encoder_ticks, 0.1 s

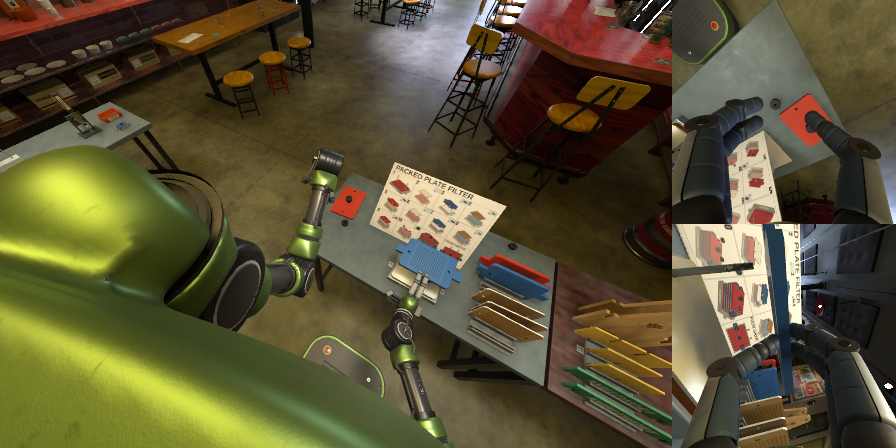R joints -39 -19 93 -62 -39 78, 496 -74 145, 98 -1 18, -18 0 98, 5, tips 0 -11 144, 12 11 146, -12 11 147. L joints 14 16 103 -22 -86 -149, 573 386 232, 0 0 -100, 64 77 0, 46, tips 0 32 146, 12 -31 147, -12 -31 147. Torso joints 748. Base. Camera 93 38 920, 47 29 -84, 53 -85 0
1603,1833,3110,1342,1606,2933,5,0,-11,144,12,11,146,-12,11,147,2207,2235,3221,1794,1073,355,46,0,32,146,12,-31,147,-12,-31,147,748,0,0,2048

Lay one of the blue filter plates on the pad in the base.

1592,1827,3112,1368,1591,2913,0,0,14,130,12,-14,132,-12,-14,133,2207,2235,3222,1794,1072,355,46,0,32,146,12,-31,147,-12,-31,147,748,0,0,2048
